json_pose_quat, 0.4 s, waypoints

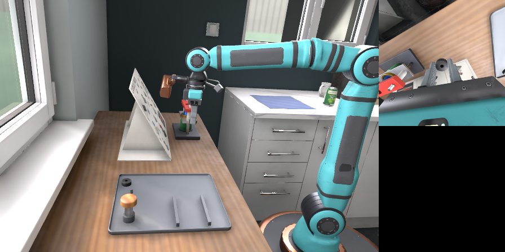R 589 -164 136, 0 1 -100, 23 97 1, 28. Camera 784 800 473, -17 -92 -35, -98 16 8
{"arm": {"position": [0.589, -0.164, 0.136], "rotation": [0.001, 0.113, 0.994, 0.004], "gripper": 0.028}}

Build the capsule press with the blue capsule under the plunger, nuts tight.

{"arm": {"position": [0.586, -0.245, 0.172], "rotation": [-0.001, -0.134, 0.991, 0.002], "gripper": 0.000}}
